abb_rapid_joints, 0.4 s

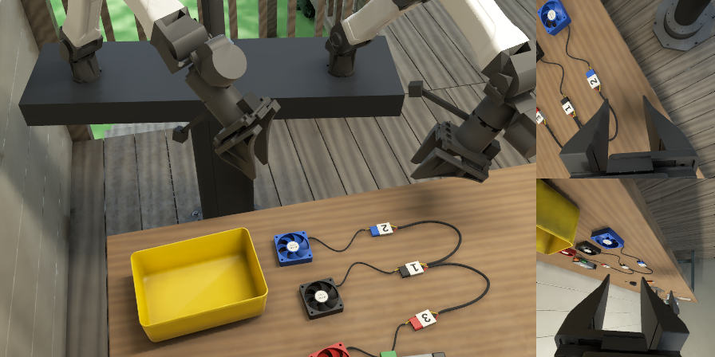R joints 43 30 85 17 80 -17, 454 88 120, 42 62 -66, -87 47 -11, 43. L joints -27 40 73 76 67 44, 440 384 94, 7 -41 -91, -95 26 -19, 47. Camera 1116 80 808, -68 3 -74, 4 100 0
T_ROB_R: MoveAbsJ [42.9,30.5,85.2,16.7,80.3,-17.0], vmax, fine, tool0;
T_ROB_R: g_MoveTo 43.0;
T_ROB_L: MoveAbsJ [-26.7,39.6,72.7,75.5,66.5,44.2], vmax, fine, tool0;
T_ROB_L: g_MoveTo 47.0;

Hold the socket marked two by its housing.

T_ROB_R: MoveAbsJ [46.4,39.8,73.8,9.8,75.0,-23.7], vmax, fine, tool0;
T_ROB_L: MoveAbsJ [-22.7,48.9,63.6,76.5,61.6,61.9], vmax, fine, tool0;
